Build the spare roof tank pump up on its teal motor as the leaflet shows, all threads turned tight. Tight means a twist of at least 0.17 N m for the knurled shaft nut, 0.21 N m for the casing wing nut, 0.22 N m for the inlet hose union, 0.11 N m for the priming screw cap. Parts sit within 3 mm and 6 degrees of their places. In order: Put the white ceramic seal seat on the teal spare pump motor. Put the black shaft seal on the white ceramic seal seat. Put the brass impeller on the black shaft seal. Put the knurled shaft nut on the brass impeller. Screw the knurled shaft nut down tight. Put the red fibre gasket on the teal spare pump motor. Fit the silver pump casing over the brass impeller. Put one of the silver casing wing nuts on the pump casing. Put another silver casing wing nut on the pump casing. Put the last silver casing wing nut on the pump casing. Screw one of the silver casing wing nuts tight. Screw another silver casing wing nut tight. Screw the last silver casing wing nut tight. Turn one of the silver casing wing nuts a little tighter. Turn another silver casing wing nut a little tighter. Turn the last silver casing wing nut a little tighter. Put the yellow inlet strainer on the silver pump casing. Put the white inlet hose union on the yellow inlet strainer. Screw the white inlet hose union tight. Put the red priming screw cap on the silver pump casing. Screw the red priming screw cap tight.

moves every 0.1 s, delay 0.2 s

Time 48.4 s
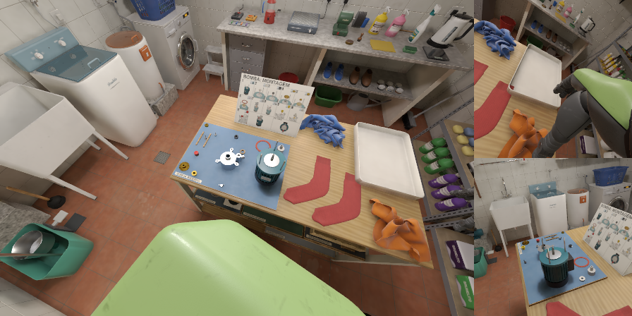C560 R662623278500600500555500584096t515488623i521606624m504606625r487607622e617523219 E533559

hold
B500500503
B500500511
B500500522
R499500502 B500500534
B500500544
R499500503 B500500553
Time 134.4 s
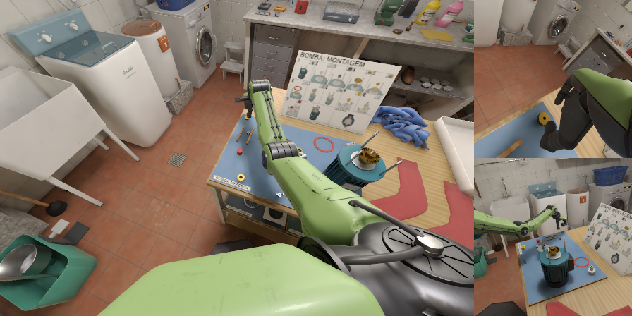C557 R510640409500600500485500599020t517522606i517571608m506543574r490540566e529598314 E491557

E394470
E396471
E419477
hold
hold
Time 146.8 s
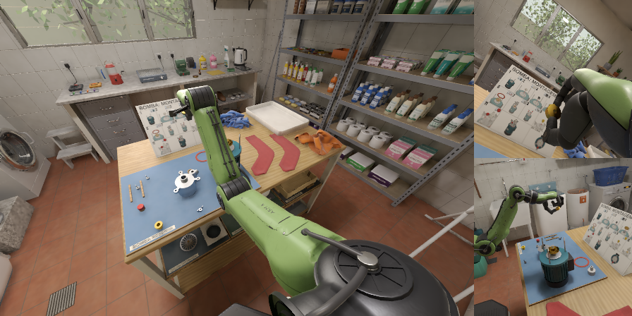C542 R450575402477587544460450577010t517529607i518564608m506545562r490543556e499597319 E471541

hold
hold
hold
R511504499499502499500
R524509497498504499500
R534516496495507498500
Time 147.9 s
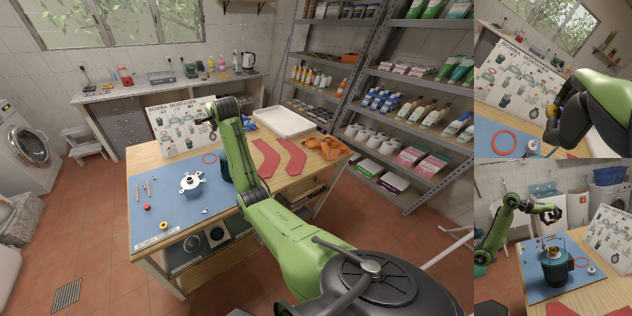C541 R474585401488592537472461588010t517529607i518564608m506545562r490543556e511604319 E473541

R520511500485507496500
R519510500485507497500
R520510500486508497500
R521509500487509498500
R520507500490508499500
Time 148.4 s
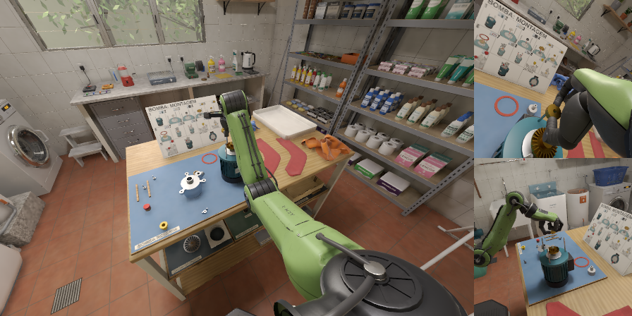C541 R487593399498599513483487598010t517529607i518564608m506545562r490543556e517600323 E473541

R517506499494506499500
R510503499498504499500
hold
R500500500500500500500
hold
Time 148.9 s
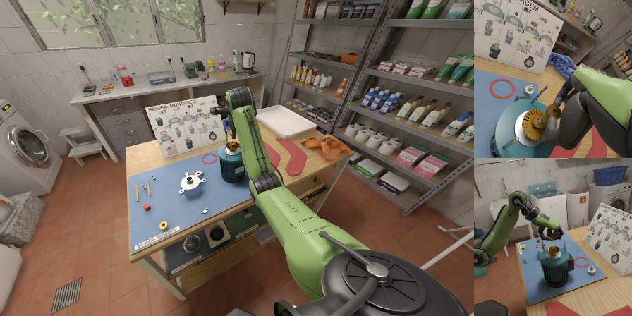C541 R495596399500600500494500600010t517529607i518564608m506545562r490543556e520597326 E473541

R500501500
R499508499
R499516498
R499518498
R499515499
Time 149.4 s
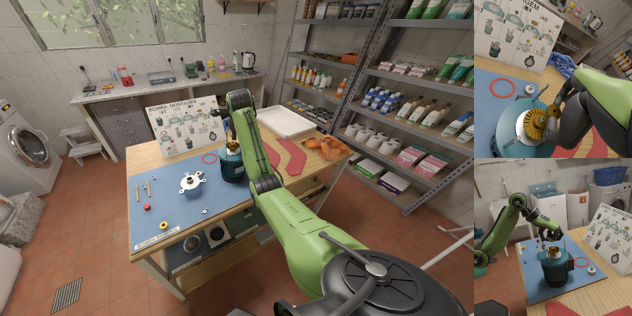C541 R495599399500600500494500600010t517529607i518564608m506545562r490543556e521598326 E473541

R499512499
R500508499
R500506500
R500504500
R500502500
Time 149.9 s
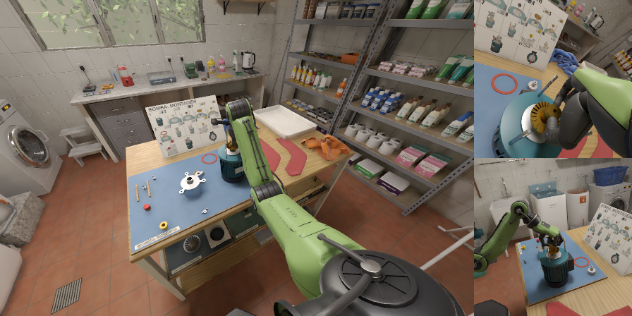C541 R494605398500600500494500600010t517529607i518564608m506545562r490543556e522603323 E473541

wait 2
Rt500502499i501496498
Rt500499500i500499500
Rt500498500i500501500
Rt500497500i500503500
Rt499496500i499504500
hold
Rt500499500i499503500m500499504r500499503
Rm500499506r500498506
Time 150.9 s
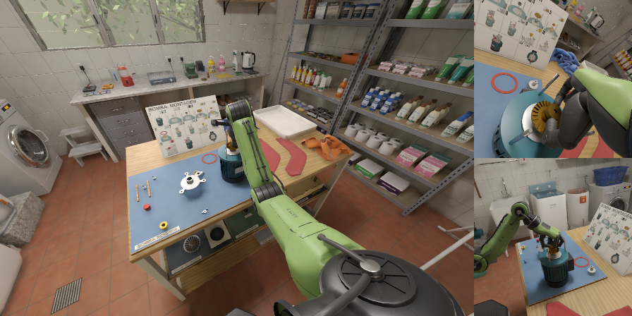C541 R495606398500600500494500600015t516526607i518567608m506545562r490543556e522603322 E473541

R497500497500499500500i500500499m500500506r500498508
R492500491500497500500t501500500m500500506r500499506
R494500490500498500500m500500505r500499504
R502500495500501500500m500499504
R509500497500503500500
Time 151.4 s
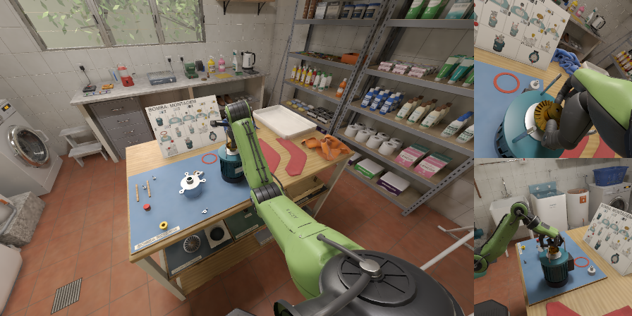C541 R493606397500600500492500600018t516525607i517570608m506545569r490541564e521604322 E473541

R513500496500504500500i501495499
R512500502500504500500
R506500513i501493498
R498499516500500500500i501494498
R492500510500498500500i500499500m500500501
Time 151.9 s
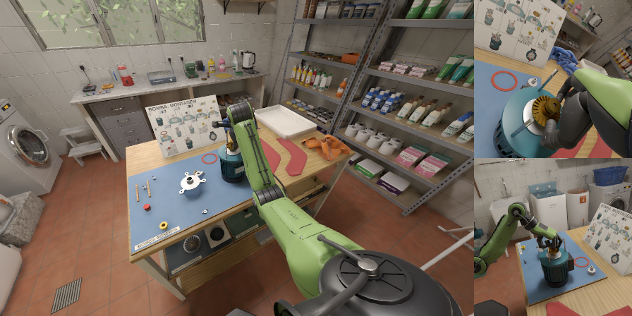C542 R496607396500600500496500600018t517525607i517572608m506544573r490540565e523605321 E473541

R489500504500496500500i499502501
R488500503500496500500
R490501498500497500500t502503498
R494501487
R502501484500500500500
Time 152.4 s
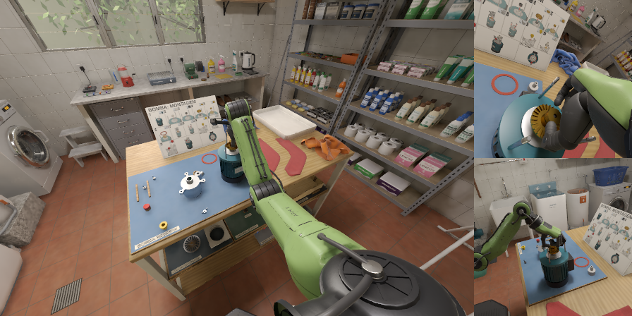C541 R492606401500600500492500600019t516522608i517568608m506544574r490540565e520601324 E473541

R509500490500502500500r500500501
R513499496500504500500t500500501
R514500497500505500500
R511500502500504500500i501495498
R505500513i501494498
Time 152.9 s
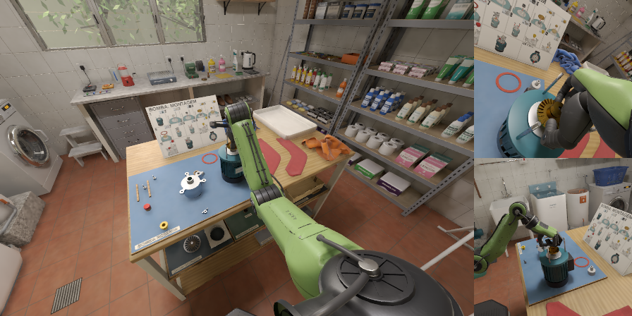C541 R494606396500600500494500600018t517526606i517573609m506544574r490540566e523605321 E473541

R498499516500499500500i501495498
R492500510500497500500i500499500
R489500504500496500500i500501501
R488500503500496500500t501502499
R489500498
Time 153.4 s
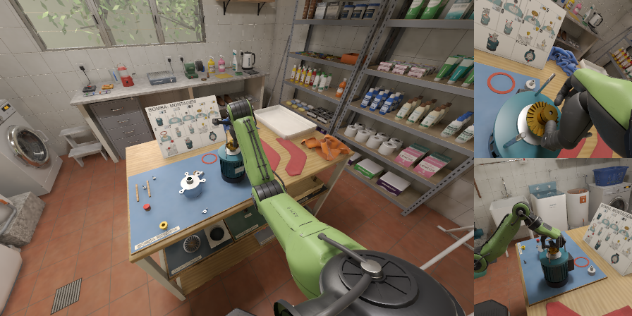C541 R495606400500600500495500600018t516523607i517568607m506544574r490540566e522602323 E473541

R494501487500499500500t502503498
R501501484500500500500t501503498
R508500490500502500500t500501500
R512499496500504500500
R514500497500505500500t500499501
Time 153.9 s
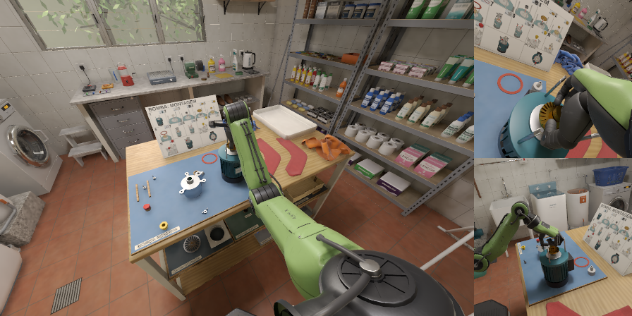C542 R492607396500600500491500600016t517525606i517569608m506544574r490540566e521604321 E473541

R512500502500504500500t500499500i500495498
R506500513i500494498
R498499516500500500500i500495498
R491500510500497500500i500499500
R488500503500496500500i500501500
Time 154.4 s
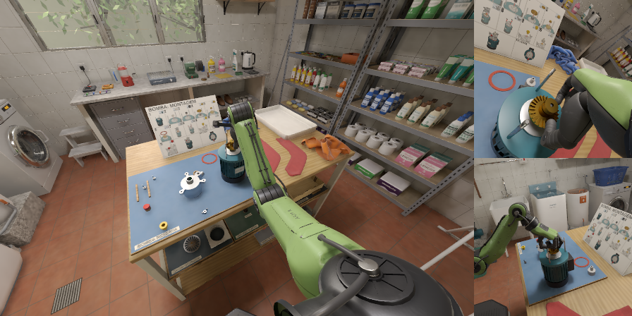C541 R497607398500600500497500600017t517525606i517569607m506544574r490540566e523604322 E473541

R488500503500496500500i500501501
R489501498500497500500t502502499
R494501488t502503499
R502501484t501502499
R508500490500502500500
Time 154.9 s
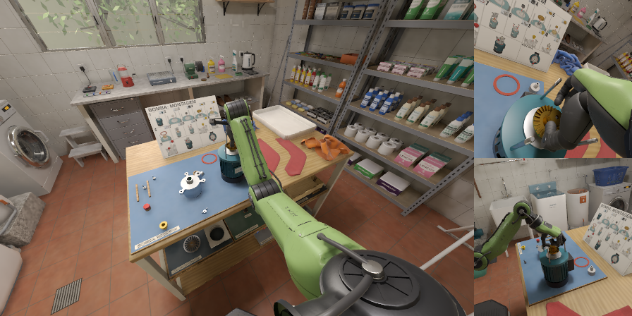C541 R492606400500600500491500600018t517524607i517569608m506544574r490540566e520602324 E473541

R512499496500504500500
R514500497500505500500t499499500
R512500502500504500500
R506500513i500494498
R498499516500500500500i500495498
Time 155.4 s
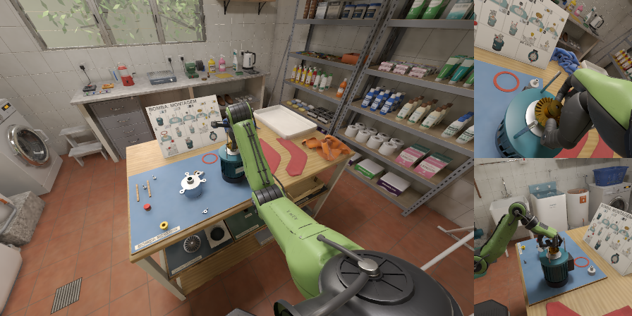C542 R496607395500600500495500600018t518525606i517574609m506544574r490540566e523605321 E473541

R491500510500498500500i500499499
R488500503500496500500i500501500
R487500503501496500500
R489501498500497500500t503502499
R494501487500498500500t503503499
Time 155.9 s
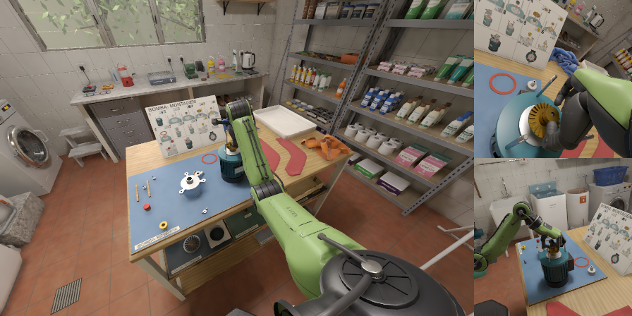C541 R494606400500600500494500600018t515523607i517568607m506544574r490540566e521602324 E473541

R502502484500500500500
R509500490500503500500t500501500
R512499496500504500500
R514500497499505500500
R511500502499504500500i500494499
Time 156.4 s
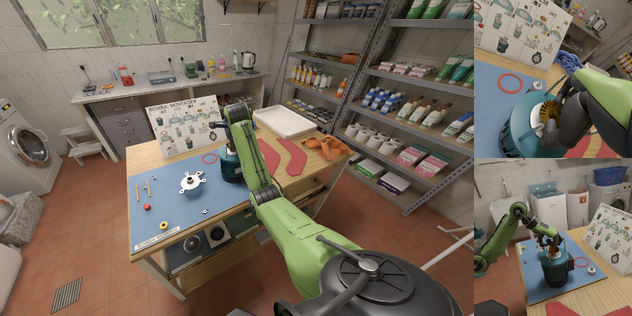C541 R493607396500600500492500600018t518525606i517572608m506544574r490540566e522605321 E473541

R505500513t499499500i500493499
R498499516501499500500i500494499
R492500510501497500500i500499500
R492500503500497500500i500501500
R495500501i500502500
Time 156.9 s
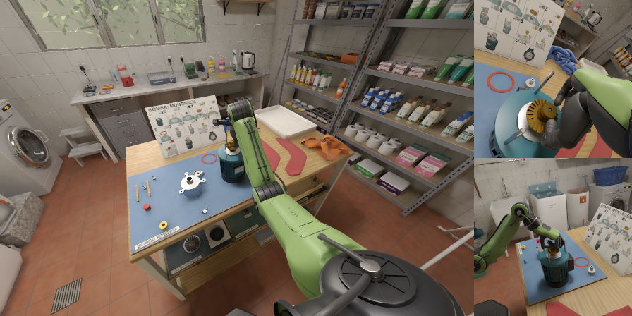C541 R496607400500600500496500600016t517525606i517567608m506544574r490540566e523603323 E473541

Rt503502499
hold
Rt504503499
R498501502
Rt503503498
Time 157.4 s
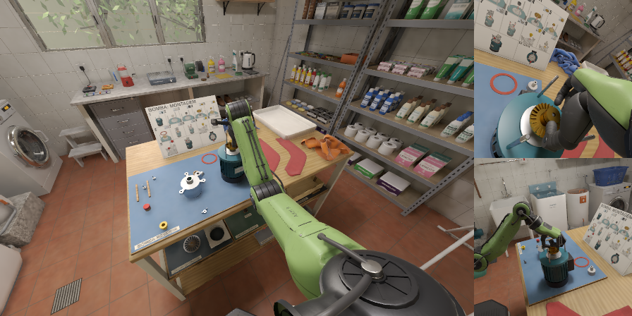C541 R494607400500600500494500600018t516523607i517569607m506544574r490540566e521602323 E473541

Rt502504498
R500500502
Rt501505498
hold
R496501504500499500500
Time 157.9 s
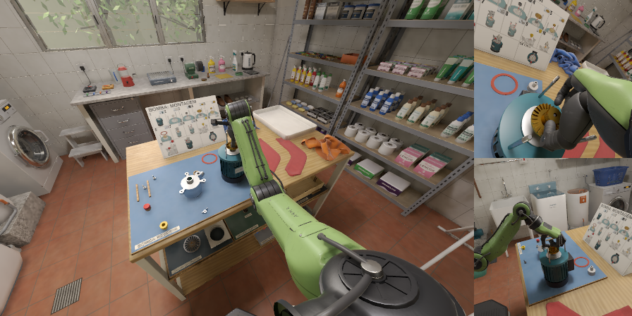C541 R494607400500600500494500600018t518523607i517569607m506544574r490540566e521602323 E473541

R492501504500497500500t500506498
R492501496
R497501486
R505501486500501500500
R510499493500503500500t499498501
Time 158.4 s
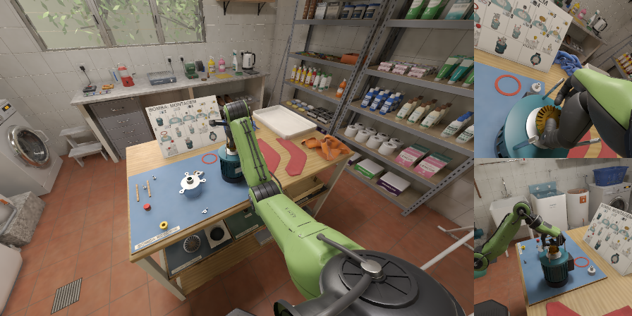C541 R492607398500600500491500600014t518527605i517569607m506544574r490540566e520602323 E473541

R512500497499504500500t499497501
R512500498499504500500t499497501
R508500506500503500500i500495499
R503499516i500495499
R495499515500499500500t500499500
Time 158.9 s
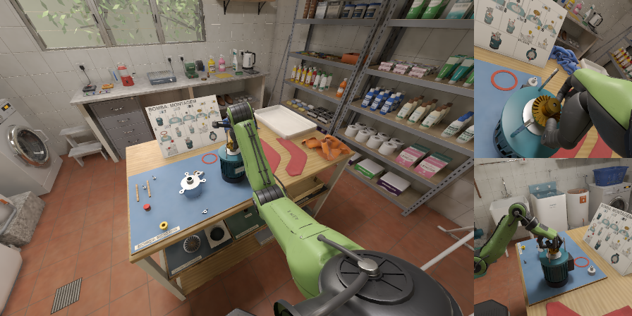C542 R497607396500600500496500600017t517526606i517572608m506544574r490540566e523605321 E473541

R490501507500497500500i500501500
R488501503501496500500i500501500
R487501503501496500500t503502499
R490501495500497500500t503503499
R496501485
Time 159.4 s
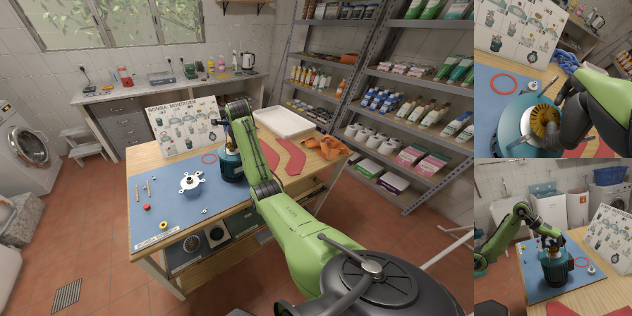C541 R493607401500600500492500600019t515522607i517569608m506544574r490540566e521602324 E473541

R505501485500501500500
R511499492500504500500
R513500497499505500500t500499500
R513500499499504500500
R508500507t499499500i500495499
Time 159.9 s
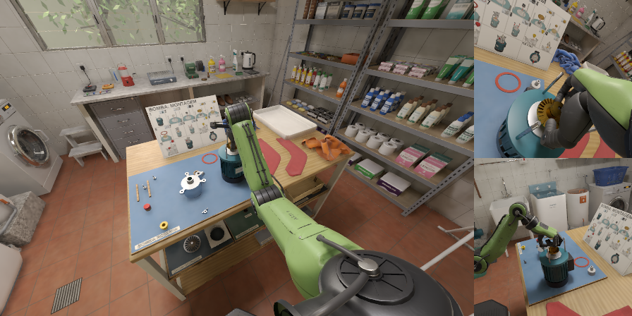C541 R494607396500600500494500600018t518526606i517573609m506544574r490540566e522605321 E473541

R502499516i500495499
R495499514500499500500
R491501506500497500500i500501500
R488501503501496500500i500501500
R487501502501496500500t503503499
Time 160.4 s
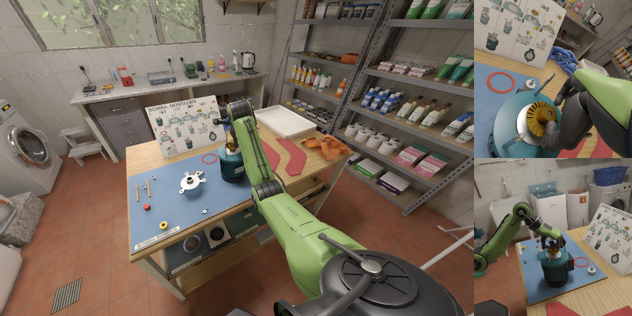C541 R496607401501600499495501600018t515523607i517568608m506544574r490540566e522602324 E473541

R490501494t504503499
R496501485t503504498
R505501486500502500500
R511499493500503500500t499500500
R513500497499504500500
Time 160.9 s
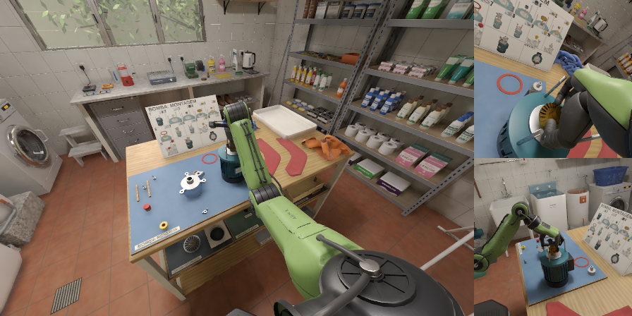C542 R492607396500600500491500600016t518525606i517569608m506544574r490540566e521604321 E473541

R512500498499504500500
R508500506500503500500i500495499
R502500516500501500500i500495499
R495499515500499500500
R490500507500497500500i500501500
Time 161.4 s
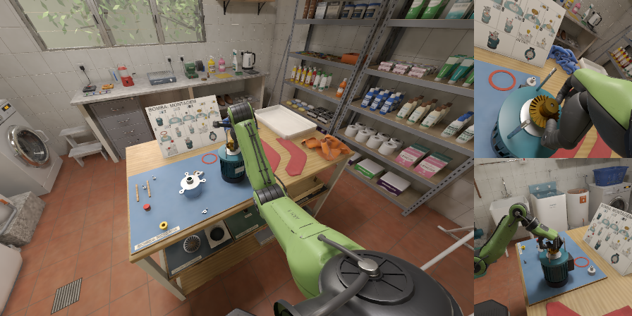C541 R497607398500600500497500600016t517525606i517569608m506544574r490540566e523605322 E473541

R488500503501496500500i500501500
R487501502501496500500t503503499
R490501494500497500500t504503498
R496501485t503504498
R505501486500502500500
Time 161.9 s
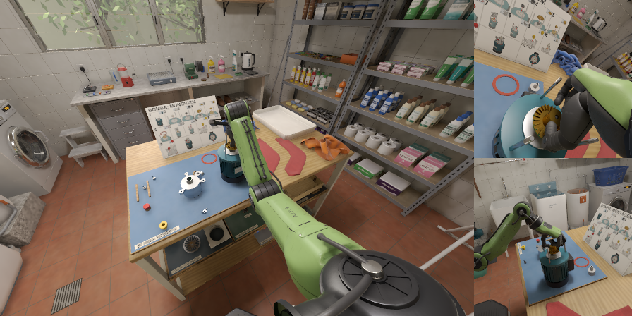C541 R492607401500600500491500600018t516523607i517569608m506544574r490540566e520602324 E473541

R511499493500504500500t499500500
R513500497500504500500
R512501498499504500500
R508500506499503500500i500495499
R503499516500501500500
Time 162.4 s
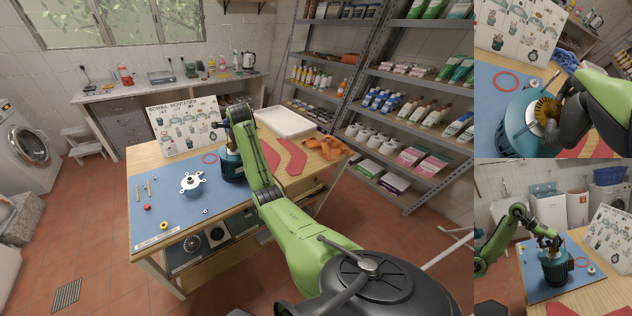C542 R496607396500600501495499600018t517525606i517573608m506544574r490540566e523605321 E473541

R495499515501498500500
R490501507500497500500i500501500
R488500503500496500500i500501500
R487501503500496500500t503502500
R490501494t504503499
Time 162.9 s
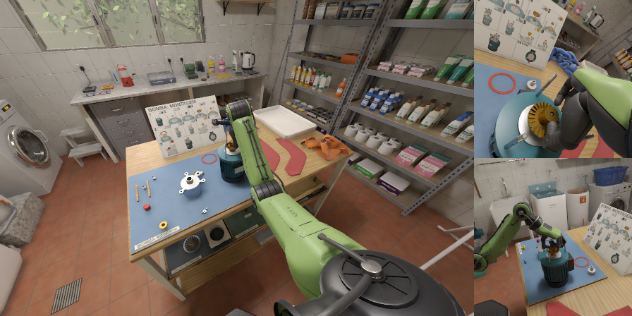C541 R494607401500600500494500600018t514523607i517569608m506544574r490540566e521602324 E473541

R496502485
R505502486500501500500
R511499493500503500500t499500500
R513499497500504500500
R512500498500504500500i500496499
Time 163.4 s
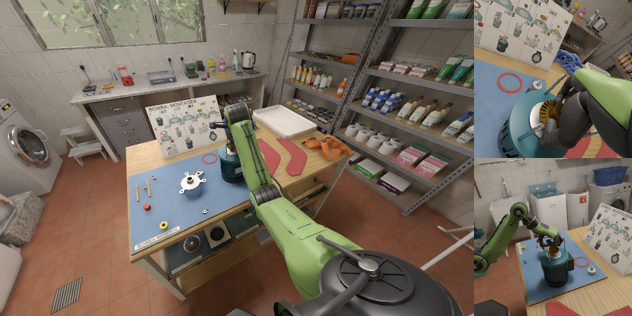C541 R493607396500600500492500600017t518525606i517571608m506544574r490540566e521605321 E473541

R508500507500503500500
R502499516i500494499
R495499514500499500500i500498499
R491501506500497500500i500501500
R493500502
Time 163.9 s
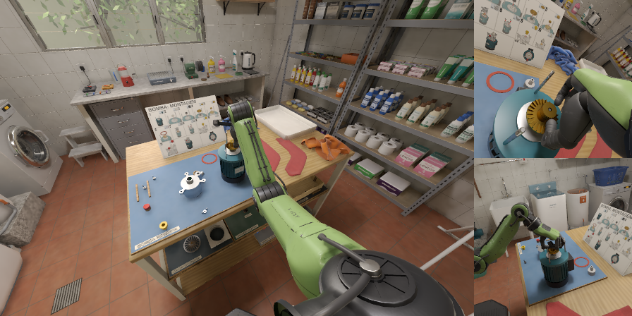C541 R496607400500600500496500600016t516524607i517568608m506544574r490540566e523603323 E473541

R496501502500499500500t503502499
R497501502t504502498
R497501502t504503498
R497501502t505503498
R493500503500498500500
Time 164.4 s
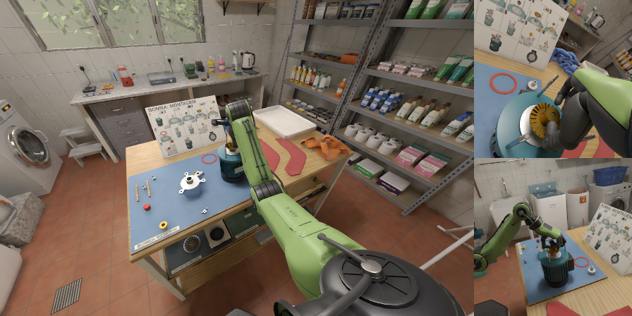C541 R494607401500600500494500600018t515523607i517569608m506544574r490540566e521602323 E473541

R489500503500497500500t503504498
R492500494
R499500483t500505498
R506500484500501500500t499501500
R510499493500503500500t498499501
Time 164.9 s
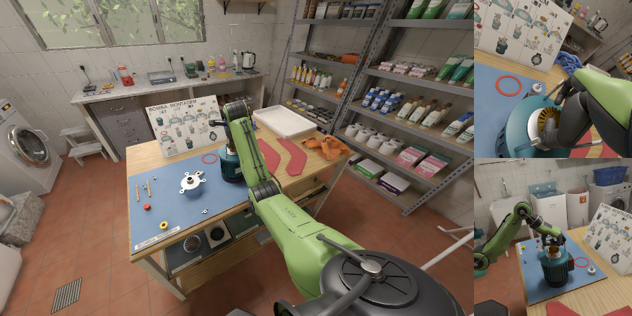C542 R492607398500600500491500600016t519526605i517569608m506544574r490540566e520602322 E473541

R512499498500504500500
R513500499500504500500t499498501i500496499
R509500506i500494499
R503499516
R495499515500499500500
